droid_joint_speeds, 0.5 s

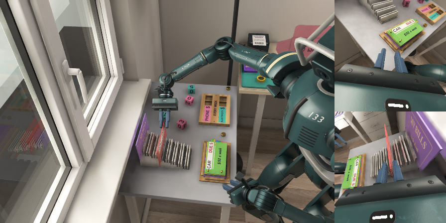R joints 72 71 -97 71 -23 60 -95, 500 -373 117, 31 78 -55, 90 -42 -9, 15. L joints -3 13 -26 122 -132 71 -42, 341 -23 70, 21 -80 -57, -97 -26 0, 25. Torso joints 352. Base. Camera 730 650 1161, -17 -72 -68, -96 28 -5

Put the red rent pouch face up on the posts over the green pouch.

[0.00, 0.00, 0.00, -0.01, 0.00, 0.00, 0.00, 1.00, 0.00, 0.00, 0.00, 0.00, 0.00, 0.00, 0.00, 0.77, 0.000, 0.000, 0.000, 0.000]
